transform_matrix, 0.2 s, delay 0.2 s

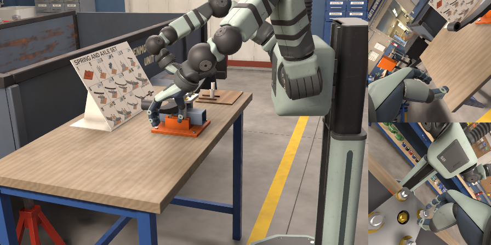R 438 -62 945, -3 1 -100, -94 34 3, 16, tips 13 19 105, 13 59 105, 6 36 62, -8 33 55. L 433 381 998, 0 -1 -100, -97 25 0, 40, tips 37 -22 103, 17 -75 105, 6 -75 107, -11 -74 102. Base. Camera 278 1467 1388, 10 -94 -34, -99 -10 -3
right matrix: -0.341 -0.939 -0.032 0.438 -0.940 0.341 0.011 -0.062 0.001 0.033 -0.999 0.945; gripper: 0.016; thumb: 0.013 0.019 0.105; index: 0.013 0.059 0.105; middle: 0.006 0.036 0.062; ring: -0.008 0.033 0.055
left matrix: -0.251 -0.968 0.001 0.433 -0.968 0.251 -0.006 0.381 0.005 -0.002 -1.000 0.998; gripper: 0.040; thumb: 0.037 -0.022 0.103; index: 0.017 -0.075 0.105; middle: 0.006 -0.075 0.107; ring: -0.011 -0.074 0.102
base: 0.000 0.000 0.000

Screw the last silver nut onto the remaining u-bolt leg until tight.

right matrix: -0.275 -0.961 -0.034 0.438 -0.961 0.275 0.008 -0.063 0.002 0.034 -0.999 0.945; gripper: 0.009; thumb: 0.013 0.025 0.105; index: 0.013 0.054 0.105
left matrix: -0.251 -0.968 0.001 0.433 -0.968 0.251 -0.004 0.381 0.003 -0.002 -1.000 0.998; index: 0.016 -0.074 0.105; middle: 0.006 -0.074 0.107; ring: -0.011 -0.075 0.103
